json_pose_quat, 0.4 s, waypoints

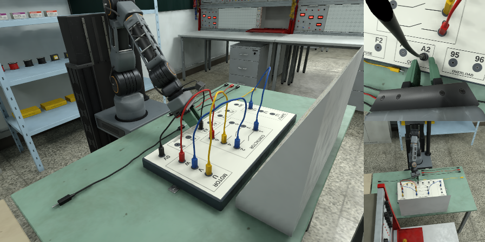R 470 -33 65, 52 19 -83, 34 -94 0, 22. Base. Camera 906 -589 431, -59 66 -46, 76 64 -5
{"arm": {"position": [0.470, -0.033, 0.065], "rotation": [0.050, -0.942, -0.166, -0.287], "gripper": 0.022}, "base": [0.000, 0.000, 0.000]}

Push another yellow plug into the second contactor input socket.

{"arm": {"position": [0.447, -0.032, 0.093], "rotation": [0.043, -0.945, -0.219, -0.239]}}
